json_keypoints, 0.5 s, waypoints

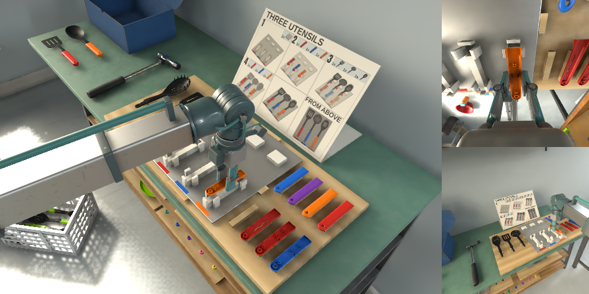R 805 -165 78, -6 0 -100, 0 -100 0, 21. Base. Camera 433 -600 776, 44 54 -71, 77 -63 0
{"arm": {"points": [812.4, -164.7, 197.6, 804.8, -144.2, 77.8, 804.8, -185.6, 77.9]}, "base": [0.0, 0.0, 0.000]}

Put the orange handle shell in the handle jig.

{"arm": {"points": [813.0, -164.5, 184.8, 805.4, -154.7, 65.0, 805.5, -174.7, 65.0]}, "base": [-0.1, 0.0, 0.000]}
